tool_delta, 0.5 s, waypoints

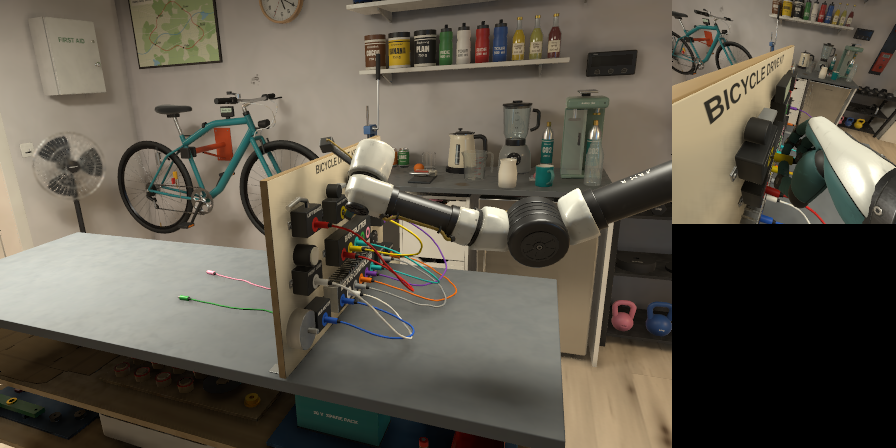R 19 290 1027, -38 86 34, 46 -15 88, 1, tips 16 35 106, 19 56 108, 6 45 63, -10 43 56, -22 42 50. Base. Camera 560, -2 29 96, 100 5 0

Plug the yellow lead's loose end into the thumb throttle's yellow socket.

R508497506500500500499t505523486i504478484m500500500r500500500l500500501 B500500500
